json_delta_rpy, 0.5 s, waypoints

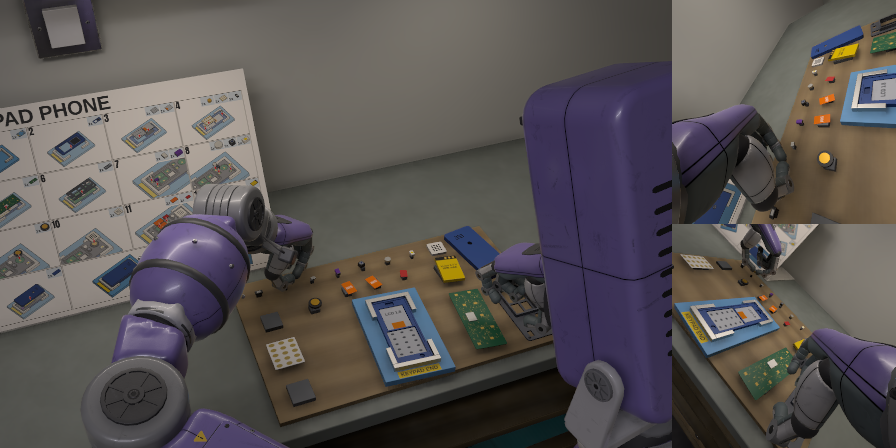R 422 -104 45, -1 0 -100, 96 28 0, 26, tips 16 19 107, 16 75 108, 6 44 75, -10 40 66. L 624 137 26, 0 0 -100, -59 81 0, 0, tips 17 -39 106, 19 -55 108, 7 -43 72, -10 -40 64. Base. Camera -103 397 761, 71 -32 -63, -41 -91 0

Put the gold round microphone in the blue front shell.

{"right": {"thumb": {"thumb_x": 0.0, "thumb_y": -0.1, "thumb_z": 0.0}, "index": {"index_x": -0.1, "index_y": 0.1, "index_z": 0.0}, "middle": {"middle_x": 0.0, "middle_y": 0.0, "middle_z": 0.1}, "ring": {"ring_x": 0.0, "ring_y": 0.1, "ring_z": 0.0}}, "left": {"position": {"x": -66.3, "y": -36.5, "z": 25.6}, "rotation": {"roll": 0.0, "pitch": -0.2, "yaw": -15.2}, "thumb": {"thumb_x": 0.1, "thumb_y": -0.4, "thumb_z": -0.3}, "index": {"index_x": 0.0, "index_y": 0.6, "index_z": -0.2}, "middle": {"middle_x": -0.1, "middle_y": 0.0, "middle_z": 0.6}, "ring": {"ring_x": 0.0, "ring_y": 0.0, "ring_z": -0.1}}, "base": {"forward": -0.1, "left": -0.1, "turn_left": 0.0}}
